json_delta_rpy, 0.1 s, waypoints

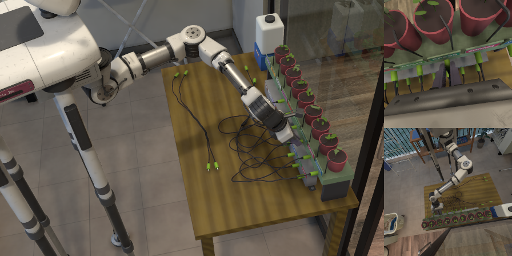R 766 -401 119, 53 -19 -83, -33 -95 0, 12. Base. Camera 37 -1233 1335, 27 64 -72, 88 -47 -10

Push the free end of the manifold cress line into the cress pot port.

{"arm": {"position": {"x": 6.2, "y": -1.1, "z": 0.0}, "rotation": {"roll": -0.3, "pitch": -1.3, "yaw": 0.4}, "grip": 0.00}, "base": {"forward": 0.7, "left": 0.0, "turn_left": 0.0}}
